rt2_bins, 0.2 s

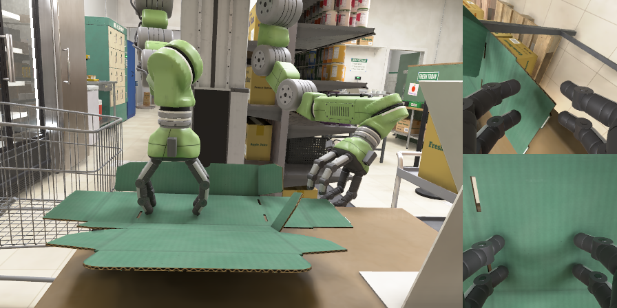R 613 -81 18, 1 1 -100, 2 100 1, 70, tips 18 -43 146, 18 43 147, -18 43 146, -18 -43 146. L 528 243 16, 29 -62 -73, -31 66 -68, 40, tips 18 28 147, 18 -28 147, -18 -28 147, -18 28 147. Base. Camera 1224 -35 253, -97 9 -21, 8 100 5

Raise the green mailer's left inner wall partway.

0 128 128 128 128 128 128 107 128 128 128 128 128 128 128 128 128 128 128 128 127 112 134 128 128 124 175 128 128 128 128 128 128 128 128 128 128 128 128 128 128 128
